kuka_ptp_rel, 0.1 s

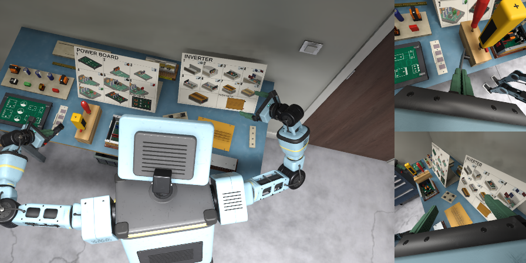R joints 41 65 28 113 -76 91 -17, 429 -413 377, 58 58 -57, 71 -71 1, 110. L joints 108 85 -93 90 -60 59 -55, 493 493 158, 39 -46 -80, -76 -65 0, 2. Torso joints 450. Base. Camera -147 -10 1738, 33 -11 -94, -15 -99 6

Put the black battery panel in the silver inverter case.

L: PTP_REL {A1 -0.54, A2 2.90, A3 0.30, A4 6.09, A5 -2.04, A6 -1.63, A7 3.33}
L: GRIP(0.4)
